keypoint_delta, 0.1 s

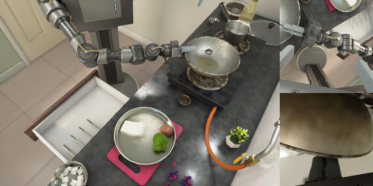R 272 688 752, 99 -3 13, -10 50 86, 3. L 201 442 763, -30 92 -27, -91 -35 -20, 110. Camera 1053, 1 82 57, 100 -1 0

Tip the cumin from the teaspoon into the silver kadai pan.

R500502499500498499501488494 L500500500
